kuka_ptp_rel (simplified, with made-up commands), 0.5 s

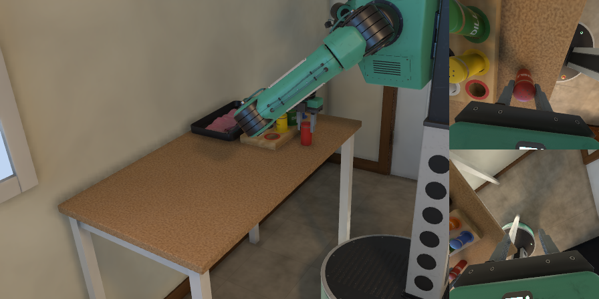R joints 109 78 -124 126 84 -75 -113, 428 -390 203, 1 0 -100, -34 -94 0, 61. L joints 48 30 -84 124 51 -97 0, 357 61 70, 1 0 -100, -100 0 -1, 42. Torso joints 726. Base. Camera -401 1534 779, 56 -71 -43, -81 -59 -8

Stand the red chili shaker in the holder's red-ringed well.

L: PTP_REL {A1 0.89, A2 -0.20, A3 0.78, A4 0.96, A5 1.34, A6 -1.48, A7 0.60}
L: GRIP(36.9)
